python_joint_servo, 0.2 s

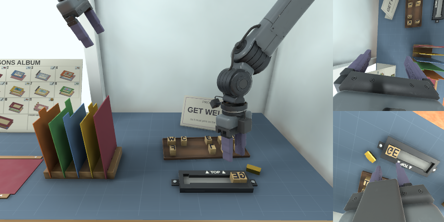R joints -8 59 -70 96 -22 -39 -105, 43 -352 71, -15 -5 -99, -31 95 0, 42. L joints 71 34 -99 117 -49 -24 -136, 372 2 372, 13 -45 -88, -88 36 -31, 94. Torso joints 739. Base. Camera -403 -20 442, 87 -25 -41, -28 -96 0
right.servo_j([-0.137, 1.032, -1.230, 1.668, -0.381, -0.682, -1.830])
right.gripper.move(0.042)
left.servo_j([1.242, 0.598, -1.734, 2.049, -0.853, -0.423, -2.376])
left.gripper.move(0.094)
torso.move(0.739)
base.move(0.000, 0.000, 0.000)

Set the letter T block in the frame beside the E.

right.servo_j([-0.219, 1.063, -1.155, 1.669, -0.247, -0.599, -1.588])
